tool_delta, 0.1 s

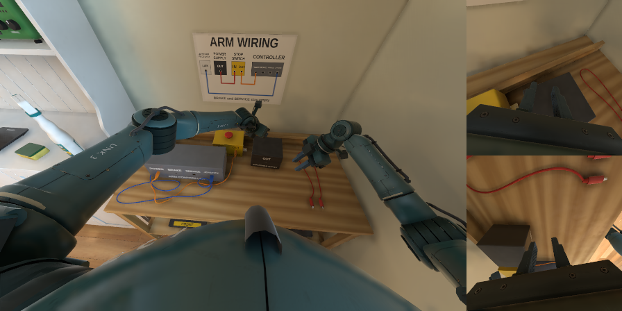R 258 490 389, -38 92 12, 3 14 -99, 30. L 136 474 566, 49 72 50, 72 0 -70, 30. Base. Camera 611, 0 75 66, 100 0 0

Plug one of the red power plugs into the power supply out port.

R509512503490503484500 L500500500500500500500
